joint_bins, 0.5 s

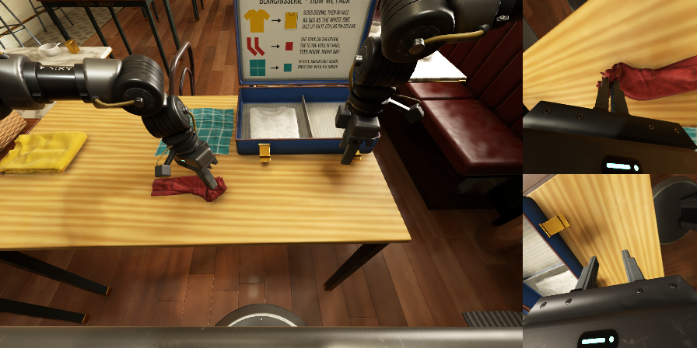R joints 122 26 -119 112 -66 22 93, 491 -198 173, 0 1 -100, -99 16 1, 43. L joints 98 30 -107 108 -61 14 135, 475 138 66, -13 -28 -95, 55 78 -30, 6. Torso joints 647. Base. Head 0 52. Camera 125 0 556, 61 0 -79, 0 -100 0

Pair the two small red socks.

128 128 128 128 128 128 128 99 116 152 128 109 148 160 113 11 127 128 128 128 128 128
